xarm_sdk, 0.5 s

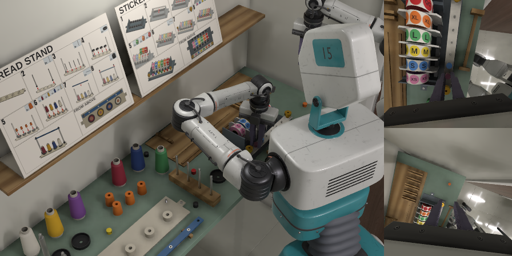R 506 -259 241, 0 0 -100, -81 -58 0, 36. L 392 16 46, 0 0 -100, -78 -63 0, 17. Base. Camera -810 832 1382, 68 -32 -66, -44 -90 -2
right.set_servo_cartesian([506.0, -259.4, 240.7, -180.0, 0.0, -54.4])
right.set_gripper_position(241)
left.set_servo_cartesian([392.3, 15.7, 45.7, -179.9, -0.1, -51.3])
left.set_gripper_position(110)
base.move(0.0, 0.0, 0.0)

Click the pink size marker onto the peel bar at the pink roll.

right.set_servo_cartesian([506.4, -259.5, 240.4, -180.0, 0.0, -54.4])
left.set_servo_cartesian([391.8, 15.8, 33.0, -180.0, 0.0, -51.3])
left.set_gripper_position(0)
base.move(0.0, -0.1, 0.0)
